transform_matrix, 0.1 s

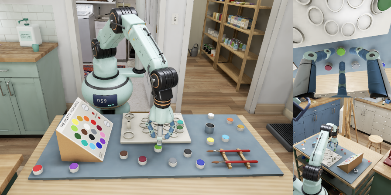R 552 274 69, 0 0 -100, 64 77 0, 44, tips 0 -29 146, 26 15 146, -26 15 147. Base. Camera 1221 167 591, -89 7 -45, 6 100 3
matrix: -0.769 0.639 0.001 0.552 0.639 0.769 0.001 0.274 0.000 0.002 -1.000 0.069; gripper: 0.044; thumb: 0.000 -0.029 0.146; index: 0.026 0.015 0.146; middle: -0.026 0.015 0.147
base: 0.000 0.000 0.000

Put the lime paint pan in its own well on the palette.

matrix: -0.758 0.652 0.010 0.558 0.652 0.758 0.001 0.269 -0.007 0.007 -1.000 0.058; thumb: 0.000 -0.030 0.146
